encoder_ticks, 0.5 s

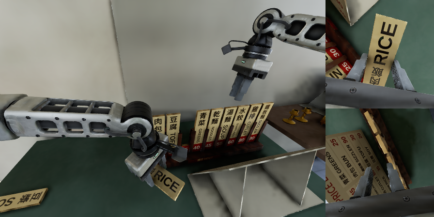R joints 125 57 -112 78 -63 100 -53, 464 -353 313, -2 18 -98, 96 -26 -7, 30. L joints 97 14 -98 109 -88 72 -46, 348 -48 142, 3 -17 -98, -64 76 -15, 49. Torso joints 351. Base. Camera 128 -19 498, 84 -18 -51, -21 -98 0
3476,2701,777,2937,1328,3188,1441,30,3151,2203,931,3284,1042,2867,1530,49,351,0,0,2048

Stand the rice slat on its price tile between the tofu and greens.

3538,2844,766,3094,1579,3144,1919,30,3164,2254,995,3368,1020,2808,952,36,351,0,0,2048
